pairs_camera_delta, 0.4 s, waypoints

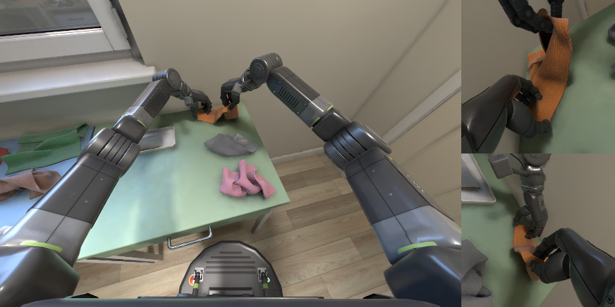R -3 -187 646, -7 53 85, -75 -58 30, 3, tips 19 42 122, 20 60 125, 5 60 124, -13 58 122, -28 59 110. L -132 -181 743, -5 54 84, -79 49 -37, 42, tips 15 -18 124, 21 -75 125, 4 -75 126, -13 -76 122, -27 -78 109. Base. Head 0 48. Camera 1290, 0 -58 -82

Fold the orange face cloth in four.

R: position x=+0 y=+0 z=+0 grip=-3 thumb thumb_x=-2 thumb_y=+9 thumb_z=-4 index index_x=+0 index_y=-7 index_z=-2 middle middle_x=-1 middle_y=-1 middle_z=+0 ring ring_x=+0 ring_y=+1 ring_z=+0 little little_x=+0 little_y=+0 little_z=+0 | L: position x=+1 y=+2 z=-1 rotation rx=+0.2 ry=+0.3 rz=+2.7 grip=+3 thumb thumb_x=+0 thumb_y=+0 thumb_z=+0 index index_x=+0 index_y=-3 index_z=+1 middle middle_x=+0 middle_y=-2 middle_z=+0 ring ring_x=+0 ring_y=+0 ring_z=+0 little little_x=+0 little_y=+0 little_z=+0 | head pan=+0.1 tilt=+0.0
